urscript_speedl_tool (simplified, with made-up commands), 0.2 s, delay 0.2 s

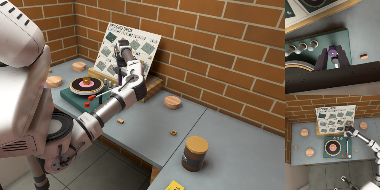R -73 586 1060, 0 100 0, 75 0 -66, 26. Base. Camera 719, 4 52 85, 100 -8 0

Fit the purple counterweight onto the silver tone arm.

speedl(in_tool([-0.017, 0.003, -0.115, 0.00, 0.00, 0.00]), a=5)
rq_move(194)
set_base([0.000, 0.000, 0.00])
